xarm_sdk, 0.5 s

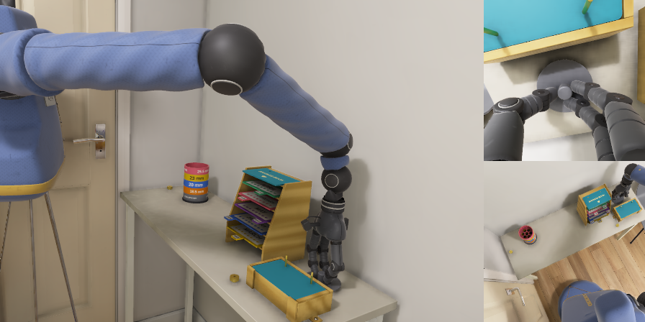R 868 -399 34, -1 0 -100, 1 100 0, 14, tips 0 -22 176, 15 20 178, -15 10 178. Base. Camera 330 -1269 541, 30 93 -21, 95 -30 7
arm.set_servo_cartesian([868.0, -399.3, 34.0, -180.0, -0.6, 179.6])
arm.set_gripper_position(77)
arm.move_thumb(0.0, -21.8, 176.2)
arm.move_index(15.2, 19.6, 178.0)
arm.move_middle(-15.2, 9.5, 178.0)
base.move(0.0, 0.0, 0.0)

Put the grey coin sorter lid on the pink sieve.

arm.set_servo_cartesian([868.5, -397.1, 67.5, -180.0, -0.6, 179.6])
arm.set_gripper_position(0)
arm.move_thumb(0.0, -12.0, 172.6)
arm.move_index(15.2, 12.0, 175.6)
arm.move_middle(-15.2, 4.9, 175.5)
base.move(0.0, -0.1, 0.0)
